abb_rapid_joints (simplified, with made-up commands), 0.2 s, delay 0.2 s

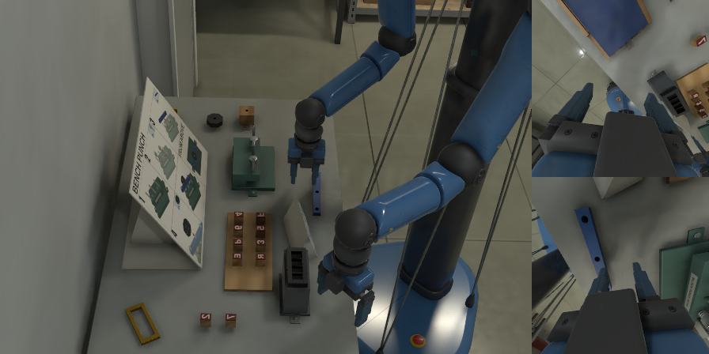R joints 0 -23 103 0 -80 -47, 279 -214 36, 0 0 -100, 73 -68 0, 44. L joints 0 27 75 0 -102 0, 594 215 198, 0 0 -100, 0 -100 0, 94. Torso joints 816. Base. Camera 1352 772 1430, -50 -52 -69, -75 66 4
T_ROB_R: MoveAbsJ [-0.5,-23.0,102.9,-0.1,-79.9,-46.7], v10, fine, tool0;
T_ROB_R: g_MoveTo 44.4;
T_ROB_L: MoveAbsJ [-0.1,26.7,75.3,0.0,-101.9,0.1], v10, fine, tool0;
T_ROB_L: g_MoveTo 94.0;
Set_torso [815.9];
Set_base [0.0,0.0,0.0];

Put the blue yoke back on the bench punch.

T_ROB_R: MoveAbsJ [-10.9,-23.6,103.5,0.0,-79.9,-34.7], v300, fine, tool0;
